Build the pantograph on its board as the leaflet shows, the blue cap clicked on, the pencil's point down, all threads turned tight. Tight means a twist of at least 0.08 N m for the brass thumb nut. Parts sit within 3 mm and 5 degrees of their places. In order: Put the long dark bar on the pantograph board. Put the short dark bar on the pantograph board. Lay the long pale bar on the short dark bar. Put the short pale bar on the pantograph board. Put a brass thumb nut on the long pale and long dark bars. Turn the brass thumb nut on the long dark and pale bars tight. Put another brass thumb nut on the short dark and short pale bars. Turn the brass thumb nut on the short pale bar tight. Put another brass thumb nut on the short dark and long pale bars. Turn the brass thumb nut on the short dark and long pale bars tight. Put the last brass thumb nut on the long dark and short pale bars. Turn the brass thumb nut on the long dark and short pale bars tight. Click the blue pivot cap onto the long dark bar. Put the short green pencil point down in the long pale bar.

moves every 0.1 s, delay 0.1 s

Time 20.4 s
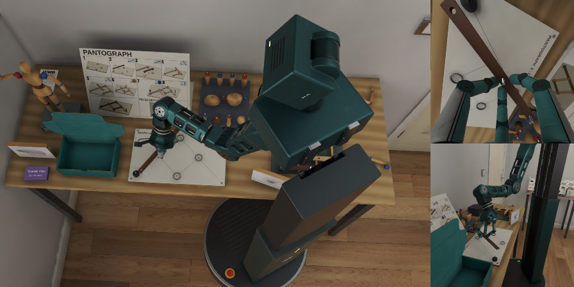C566 R454866408497600509523492597017t500485651i521512653m490506652e516802384

R491514497494506499500
R497512499
R500507500i492495497m505497497
Rt500500499i493496497m504498498
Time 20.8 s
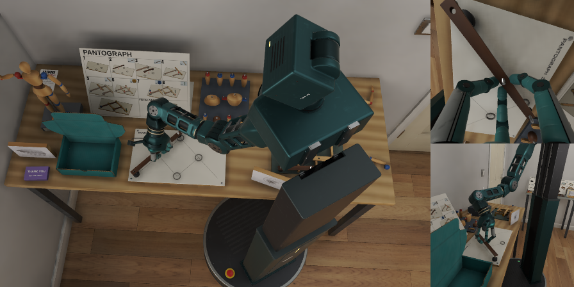C566 R450872406501600500533500595017t500485651i521512653m490506652e510798388

hold
hold
hold
hold
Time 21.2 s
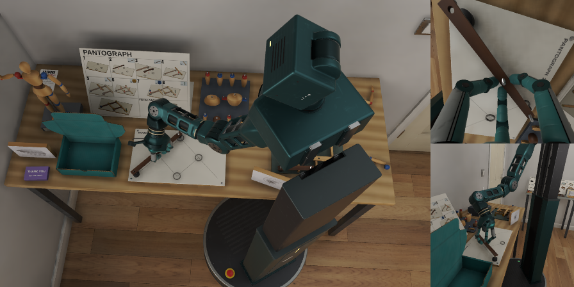C566 R450872406500600500532500595018t500484650i521512653m490506652e510798388

hold
R501500500501500501500
R502500499503501502500
R502501499503502502500
R501503499502501501500
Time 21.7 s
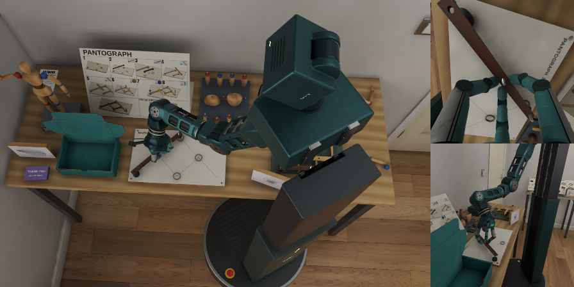C566 R450872406499600502533499594018t500484650i521512653m490506652e511799387

R500504500
R500505501
R500505501
R500504500
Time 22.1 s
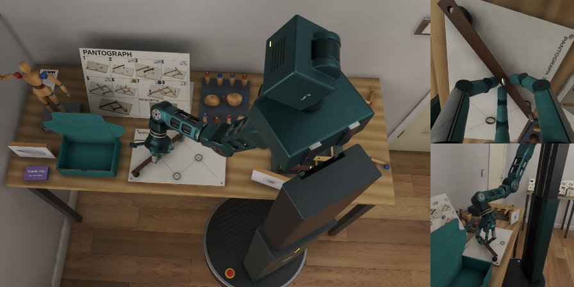C566 R451874406498600504534497594018t500484650i521512653m490506652e512800386

R500504500
R500504500
R500504500
R500505500
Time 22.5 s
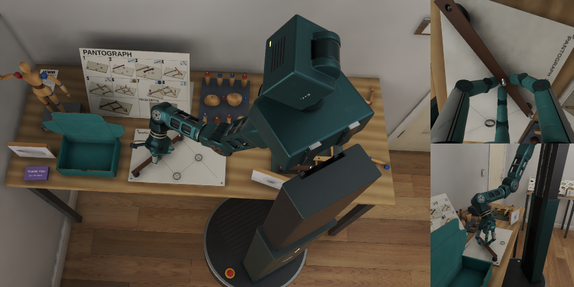C566 R451876406498600503534498594018t500484650i521512653m490506652e512800387

hold
R499502500
hold
hold
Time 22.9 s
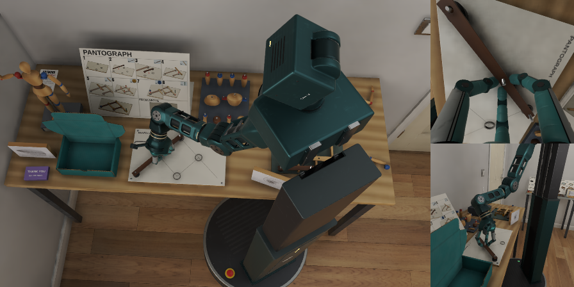C566 R451877406498600503534498594018t500484650i521512653m489506652e511799387

Rm505497497
Rt500500501m503498498
Rt500496501i497498498m498501499
Rt500492502i500500499m491505500
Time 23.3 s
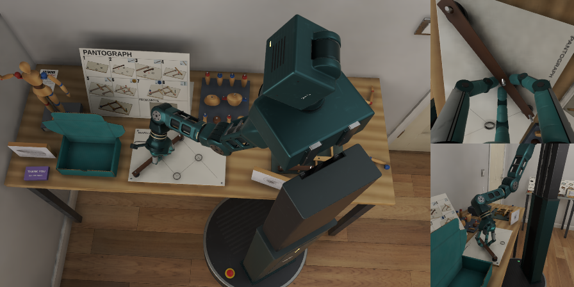C566 R450877406498600503534497594018t500484651i521512653m489506652e511799387

Rt500491501i501501499m489506500
Rt500493501i501501500m490506500
Rt500497500
R501496500m498501500
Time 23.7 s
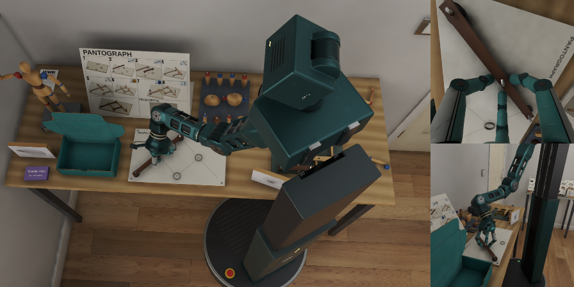C566 R450877406498600503534498594033t500474652i521512652m479512652e511799387

R501489500
R503483501501497501500
R509479502504491502500
R517480504507484504500
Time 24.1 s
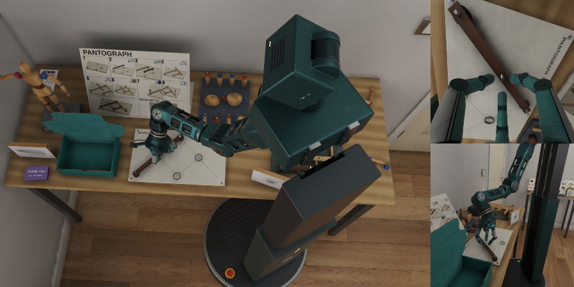C566 R451872406496600505531497595034t500474652i522513652m478513652e513800386

R524484505511478507500
R531488507515475509500
R537491509518473511500
R541493511520472511500
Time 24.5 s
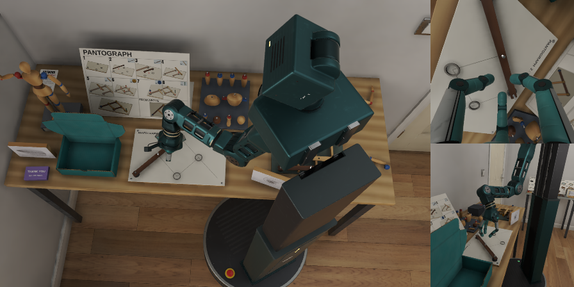C566 R461866409482597518502482598034t500474652i522513652m478513652e524805380

R545496511521471510500
R548498512520471507500
R550499512518472504500
R550499511515473501500
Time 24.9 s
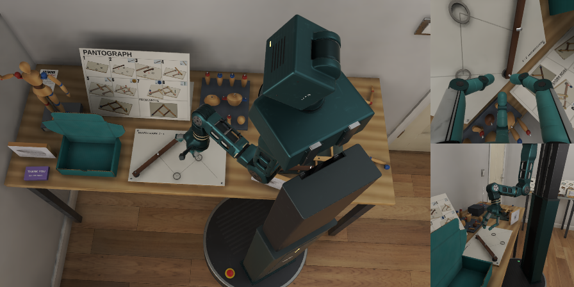C566 R479864414459586531468455583034t500474652i522513652m478513652e543809367

R550500509512474498500
R549501507509475497500
R549501505506477497500
R548501502503478497500
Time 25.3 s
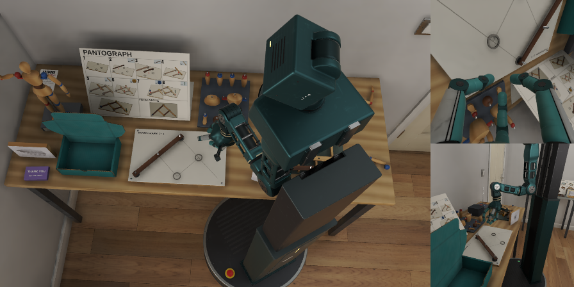C566 R499863417448581526441444558034t500474652i522513652m478513652e551808356

R548501500502479497500
R549501499501479498500
R550501496500480499500
R552501493499480499500
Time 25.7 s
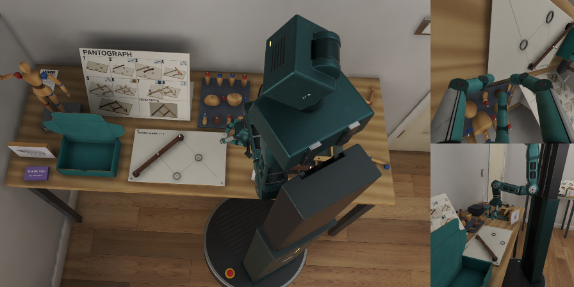C566 R519863417444582511426444537034t500474652i522513652m478513652e547808351

R555501490500480498500
R557501486501479496500
R560502481503478493500
R560502477505478489500
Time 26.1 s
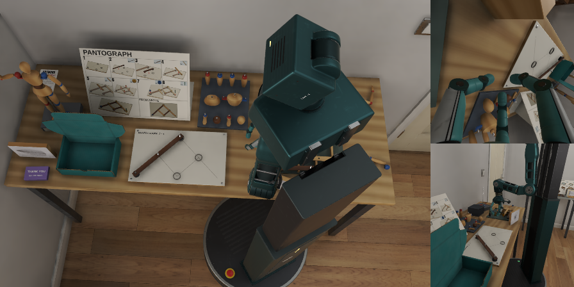C566 R542863411445583495417446513034t500474652i522513652m478513652e541808353

R559503473508477484500
R552503472510477480500
R543504474511477477500
R532504479510480477500
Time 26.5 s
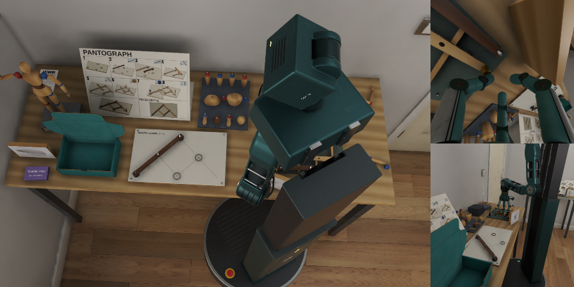C566 R565865400466594491408465480034t500474652i522513652m478513652e533806348

R523505483509483479500
R516506488508487483500
R511506492506490486500
R507508495504494490500
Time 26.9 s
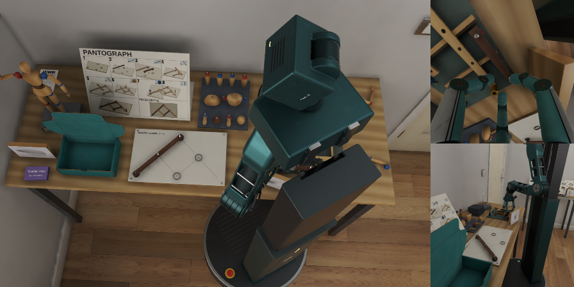C566 R575867394493600498410493457034t500474652i522513652m478513652e521801338

R504510498502497495500
R502509499
R501505500
R500502500
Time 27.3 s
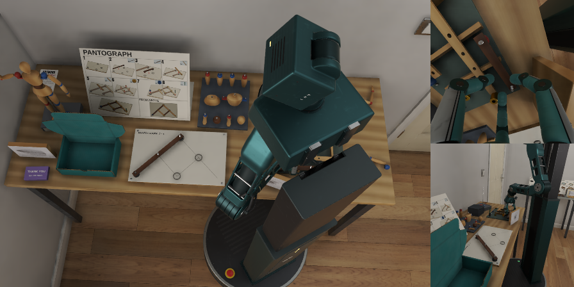C566 R576870393500600500412500453034t500474652i522513652m478513652e518799336

hold
hold
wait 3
R500504501
R500509500
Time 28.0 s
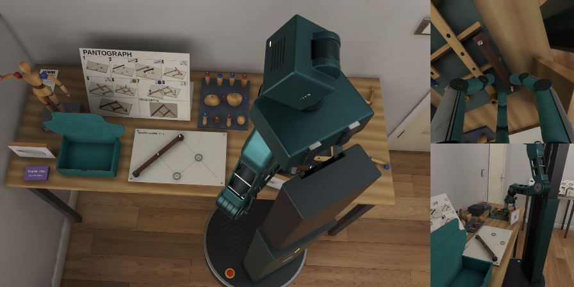C566 R576870393500600500412500453034t500474652i522513652m478513652e518799336

R500513500
R500514500
R500512501
R500508500
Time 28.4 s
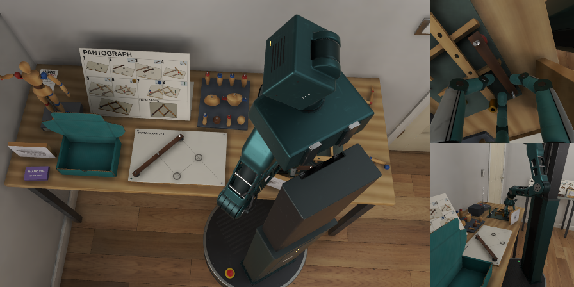C566 R576876393500600500412500453034t500474652i522513652m478513652e519800336

R500504500
hold
hold
hold
Rt500504500i496498500m503498500
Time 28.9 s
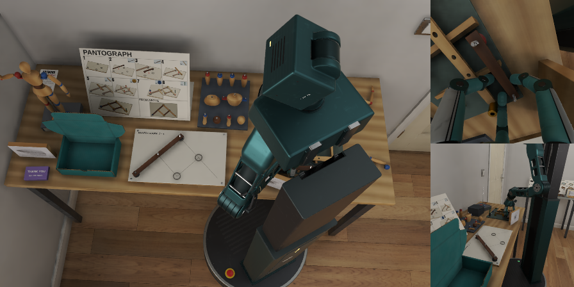C566 R576877393500600500412500453034t500474652i522513652m478513652e519800337

hold
Rt500504500i496497500m503498500
Rt500504500i495497500m504498500
Rt500504500i500500499
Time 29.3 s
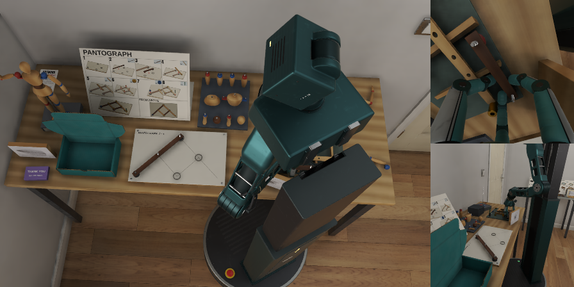C566 R576877393500600500412500453028t500478652i519511653m480511652e519800337

Rt500499500i500500499m504498500
Ri500500499m504497500
Rm504497500
Rt500502500i498499499m502499499
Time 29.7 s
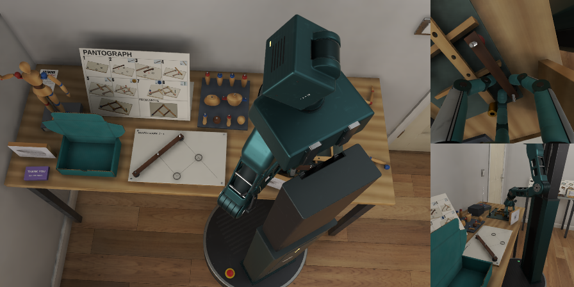C566 R576877393500600500412500453026t500478652i520511653m484510653e519800337

Rt500506498i494496497m505497497
hold
hold
R500493499
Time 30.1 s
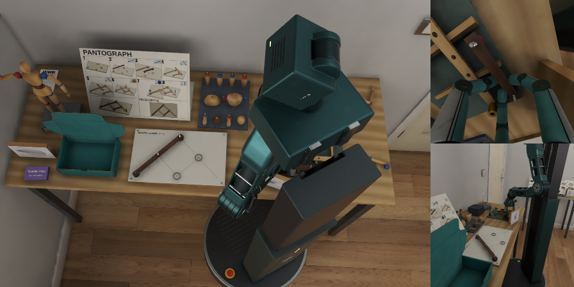C566 R576877393500600500412500453021t500482651i519511652m486508651e519800337

R500485500
R499477502499502502500
R496474506497504505500
R491475512495508511500
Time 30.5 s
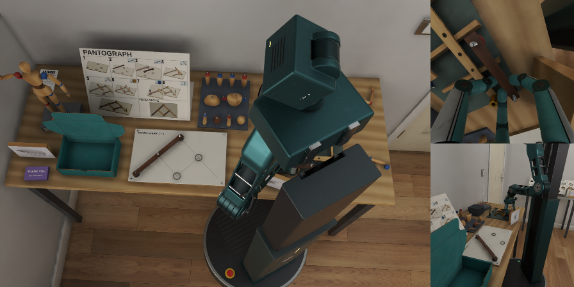C566 R576870393498600499411498454021t500482651i519511652m486508651e519799336

R485479518493513517500
R475481527491518522500
R464483533490521524500
R453485536491522523500
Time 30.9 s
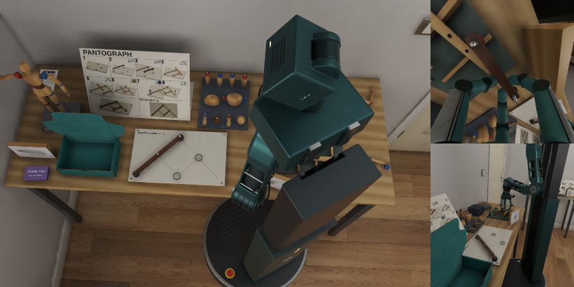C566 R567862401473596492407472474021t500482651i519511652m486508651e530804343

R445489535494522520500
R440491532498522516500
R438494527500522512500
R438496522502521509500
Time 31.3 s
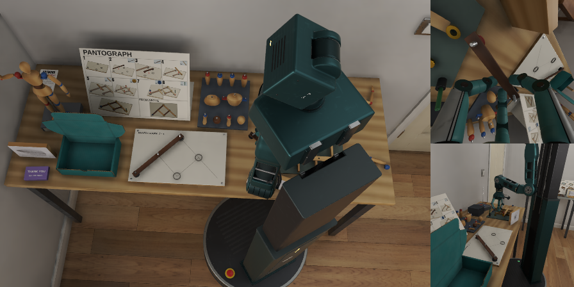C566 R544857415449586498414449505021t500482651i519511652m486508651e540808353

R440498518503521507500
R443499513503522506500
R446500508502522505500
R449501503500523505500
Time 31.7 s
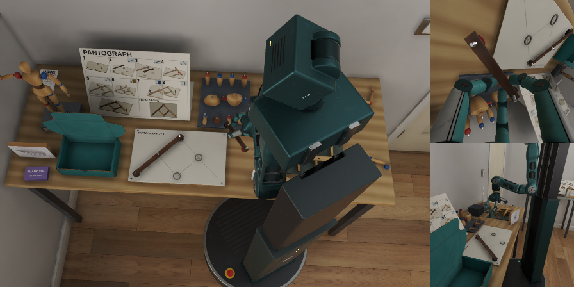C566 R520856422445582517423442527021t500482651i519511652m486508651e546808352

R452503499498524506500
R456504494495526506500
R461504489492527506500
R465505484489528506500
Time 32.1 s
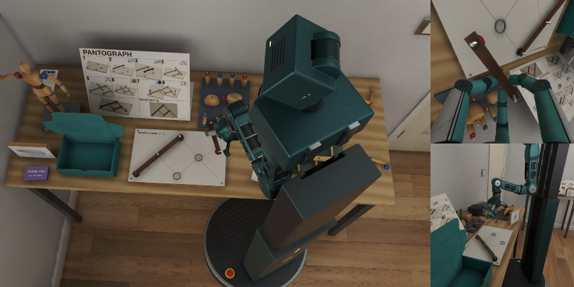C566 R501857421449580533441440554021t500482651i519511652m486508651e551808353

R469507480487529505500
R473509477485530502500
R478509475483530499500
R482510474482531496500
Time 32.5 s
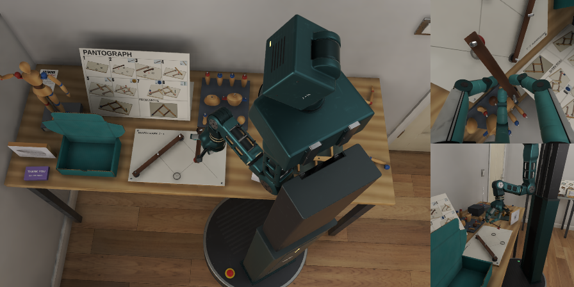C566 R490860413461584537471451582021t500482651i519511652m486508651e552808357

R484512474481531493500
R487513476481529490500
R489512480481526489500
R492511484483523489500
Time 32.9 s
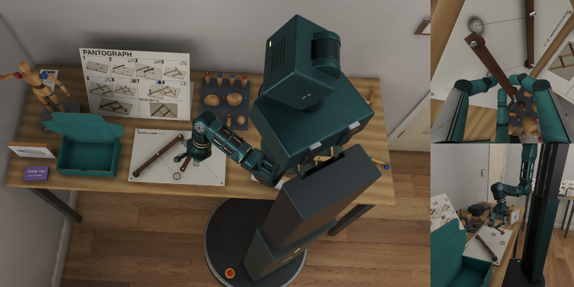C566 R484865402486596526506475597021t500482651i519511652m486508651e547809364

R493511488485519490500
R495513492489515492500
R497515495492511494500
R499515497495506497500
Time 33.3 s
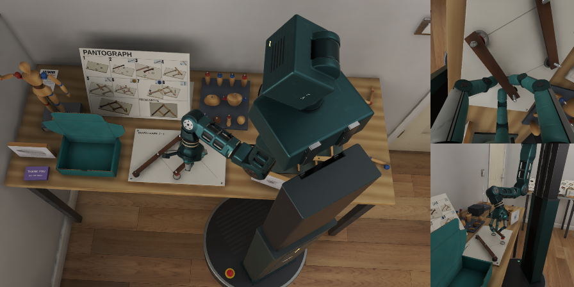C566 R482870397504599509528490595021t500482651i519511652m486508651e539809370

R500512499
R501507500
hold
hold
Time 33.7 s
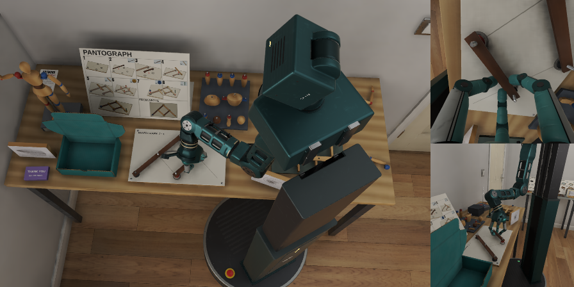C566 R482874397506600506531493595021t500482651i519511652m486508651e537808371

hold
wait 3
R500501500
R499501500498500502500
R499502500498500503500
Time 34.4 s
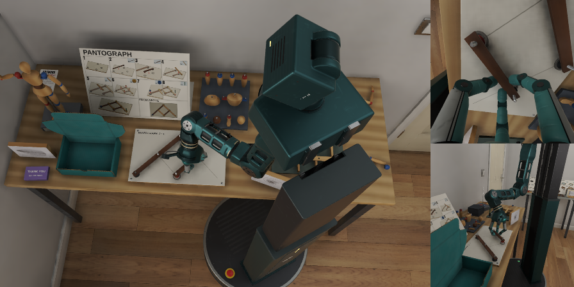C566 R482874397506600506531493595021t500482651i519511652m486508651e537808371

R500503500
R501505500
R500505500
R500504500
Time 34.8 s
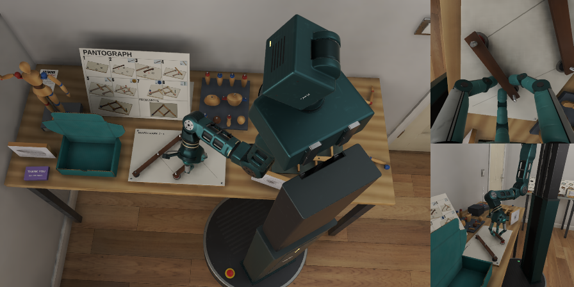C566 R482876396503600504531495595021t500482651i519511652m486508651e538808371

R500504500
R500503500
hold
hold
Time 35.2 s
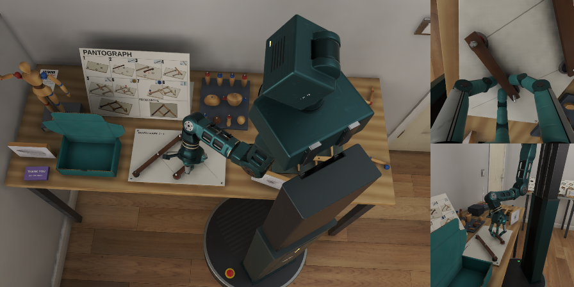C566 R482877396504600504531495595021t500482651i519511652m486508651e537808371

Rt500501500i495497498m502499499
Rt500498500i498499499m498501500
Rt500494501i501501500m494504501
Rt500493501i502501500m493504501
Rt500494501i502501500m493504501
